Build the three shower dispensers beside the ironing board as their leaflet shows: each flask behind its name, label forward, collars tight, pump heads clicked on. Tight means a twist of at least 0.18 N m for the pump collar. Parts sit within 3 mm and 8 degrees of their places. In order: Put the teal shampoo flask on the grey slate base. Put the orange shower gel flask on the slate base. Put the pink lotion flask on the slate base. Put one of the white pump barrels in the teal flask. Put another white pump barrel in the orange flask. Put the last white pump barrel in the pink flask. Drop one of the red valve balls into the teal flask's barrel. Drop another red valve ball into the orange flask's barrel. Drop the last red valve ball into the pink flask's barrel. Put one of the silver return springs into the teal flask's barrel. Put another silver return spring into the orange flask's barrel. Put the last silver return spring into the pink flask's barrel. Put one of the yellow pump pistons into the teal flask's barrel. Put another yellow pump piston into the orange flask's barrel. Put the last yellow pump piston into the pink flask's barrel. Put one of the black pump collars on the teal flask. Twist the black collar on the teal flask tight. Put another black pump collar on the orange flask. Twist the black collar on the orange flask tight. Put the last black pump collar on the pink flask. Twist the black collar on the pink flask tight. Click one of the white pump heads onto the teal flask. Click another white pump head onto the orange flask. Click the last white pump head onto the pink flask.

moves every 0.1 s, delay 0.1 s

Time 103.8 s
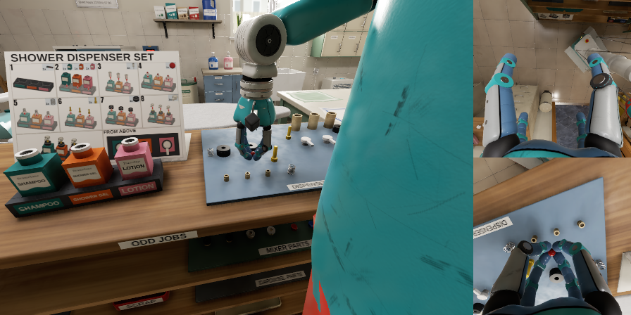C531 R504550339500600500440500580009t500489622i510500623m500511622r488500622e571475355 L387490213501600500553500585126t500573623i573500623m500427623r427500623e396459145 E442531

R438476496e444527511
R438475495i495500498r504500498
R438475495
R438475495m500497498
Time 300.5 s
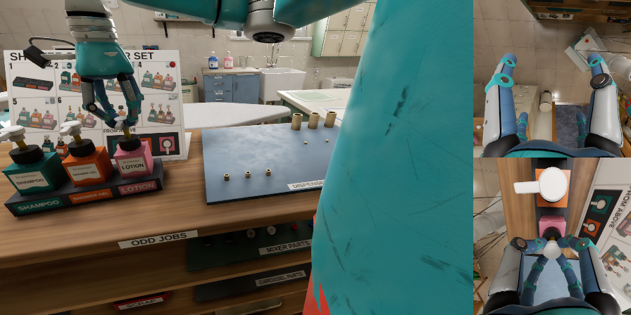C531 R446532335500600500545500589023t500480622i520500622m500517622r483500622e516486352 L387490213501600500553500585126t500573623i573500623m500427623r427500623e396459146 E442531

R501498500i471497481m501472482r528496481
Rt500522487i471496481m501472482r528496481
Ri471496482m501472483r528496482
Rt500521488i471496482m501472483r528496482
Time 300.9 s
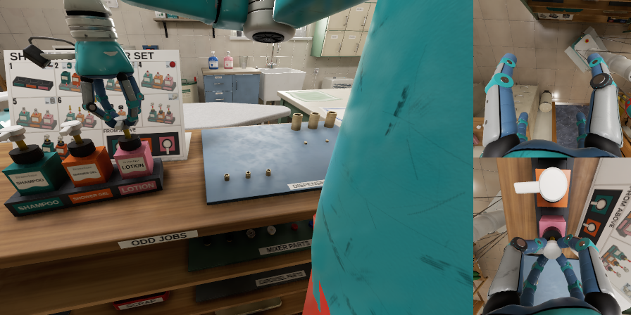C531 R446531335500600500545500589023t500480622i520500622m500517622r483500622e516486352 L387490213501600500553500585126t500573623i573500623m500427623r427500623e396459146 E442531

Ri471496482m502472483r528496482
Rt500522487i471496481m502472482r528496482
R501501499i471496481m502472482r528496482
R501503499i471496481m502472482r528496482
R501505500t500521488i471496481m502472483r528496482
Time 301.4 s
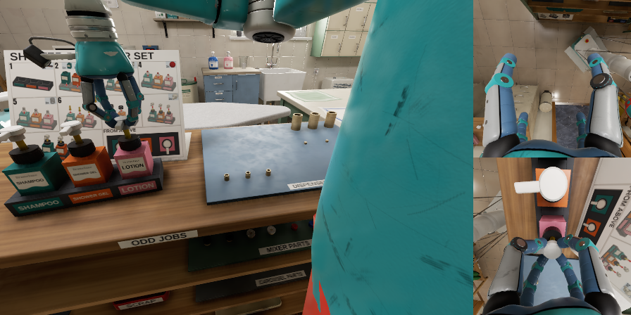C531 R446532335500600500545500589023t500480622i520500622m500517622r483500622e516487352 L387490213501600500553500585126t500573623i573500623m500427623r427500623e396459146 E442531

R501507500i471496481m502472483r528496482
R501509500i471496481m502472483r528496482
R501511500i471496482m502473483r527496482
R501513500i471496482m502473483r527496482
